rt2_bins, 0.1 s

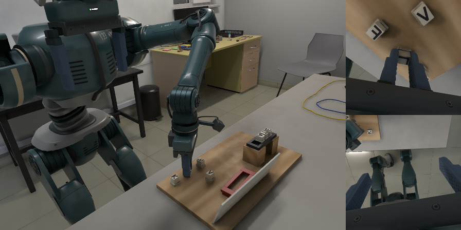R 381 -169 1154, 0 0 -100, 0 -100 0, 110. L 440 15 837, 0 -1 -100, 40 -92 0, 17. Base. Camera 754 -432 1266, -56 71 -43, 81 59 -7

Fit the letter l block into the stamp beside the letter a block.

0 128 128 128 128 128 128 0 128 128 130 128 128 128 255 128 128 128
